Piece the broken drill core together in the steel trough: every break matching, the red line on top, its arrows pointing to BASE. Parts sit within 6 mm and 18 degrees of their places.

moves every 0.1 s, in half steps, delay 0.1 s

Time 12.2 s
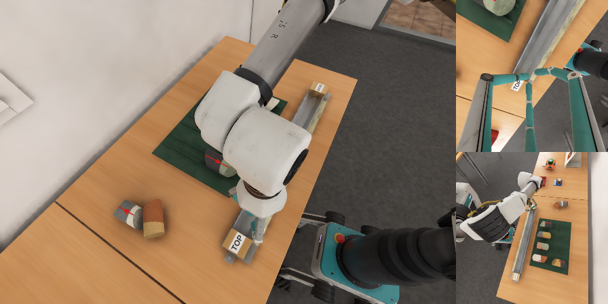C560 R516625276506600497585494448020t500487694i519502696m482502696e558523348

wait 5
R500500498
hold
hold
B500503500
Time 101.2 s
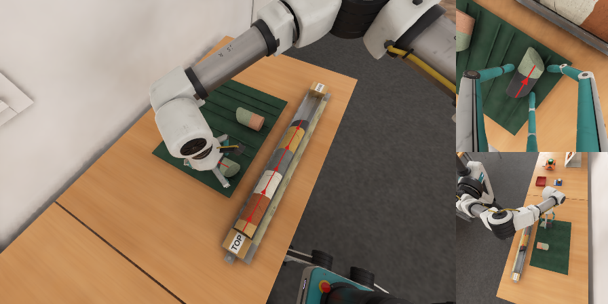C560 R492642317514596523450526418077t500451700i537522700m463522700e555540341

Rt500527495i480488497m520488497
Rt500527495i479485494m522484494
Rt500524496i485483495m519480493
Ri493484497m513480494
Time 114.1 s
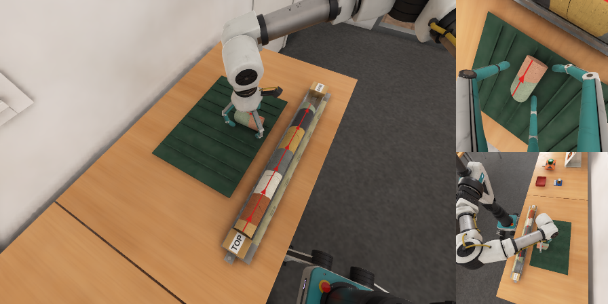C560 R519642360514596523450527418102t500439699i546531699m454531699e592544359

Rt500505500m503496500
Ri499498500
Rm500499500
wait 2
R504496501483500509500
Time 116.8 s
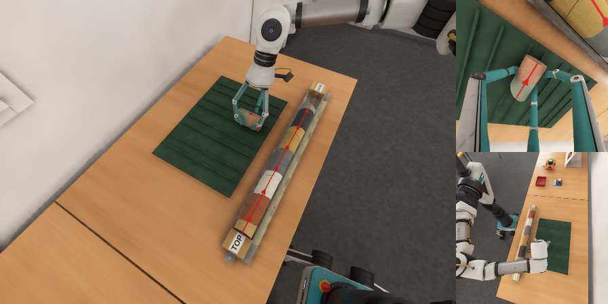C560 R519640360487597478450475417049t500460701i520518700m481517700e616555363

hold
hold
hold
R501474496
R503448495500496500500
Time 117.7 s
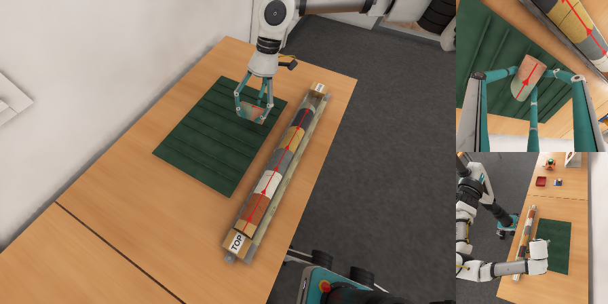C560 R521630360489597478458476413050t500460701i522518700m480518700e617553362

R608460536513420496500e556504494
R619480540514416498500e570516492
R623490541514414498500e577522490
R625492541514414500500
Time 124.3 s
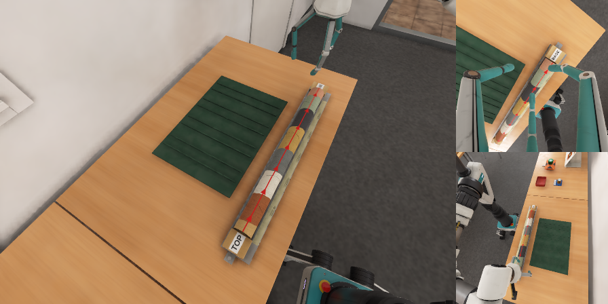C560 R565606390499600501585501448085t500448700i541524700m459524699e645559357

done
